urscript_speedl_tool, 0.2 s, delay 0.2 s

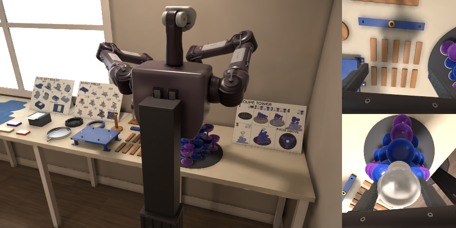R 133 534 1387, 0 100 0, 36 0 -93, 72. L -166 612 1560, 0 100 0, 94 0 -33, 110. Base. Camera 877, 0 41 91, 100 1 0

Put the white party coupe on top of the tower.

speedl(in_tool([-0.003, 0.001, 0.054, 0.00, 0.00, 0.00]), a=5) # right
rq_move(107) # right
speedl(in_tool([0.002, 0.000, 0.001, 0.00, 0.00, 0.00]), a=5) # left
rq_move(0) # left
set_base([0.000, 0.000, 0.00])
